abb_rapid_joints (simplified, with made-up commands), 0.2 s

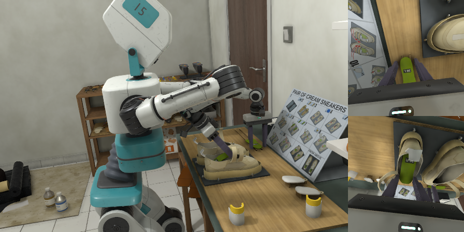R joints 110 19 -115 137 -124 80 124, 394 -66 123, 59 3 -81, -2 100 2, 48. L joints 82 14 -91 48 86 -83 -55, 608 149 30, 0 1 -100, -100 -1 0, 57. Torso joints 256. Base. Camera 83 -1161 635, 9 95 -29, 99 -12 -10
T_ROB_R: MoveAbsJ [110.0,19.5,-115.5,137.5,-124.0,80.2,123.7], v10, fine, tool0;
T_ROB_R: g_MoveTo 47.9;
T_ROB_L: MoveAbsJ [82.1,14.1,-91.1,48.3,85.6,-83.3,-54.6], v10, fine, tool0;
T_ROB_L: g_MoveTo 57.2;
Set_torso [256.4];
Set_base [0.0,0.0,0.0];

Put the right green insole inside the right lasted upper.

T_ROB_R: MoveAbsJ [109.4,19.0,-115.9,137.6,-124.7,80.6,124.5], v30, fine, tool0;
T_ROB_R: g_MoveTo 47.0;
Set_base [-0.1,0.0,0.0];
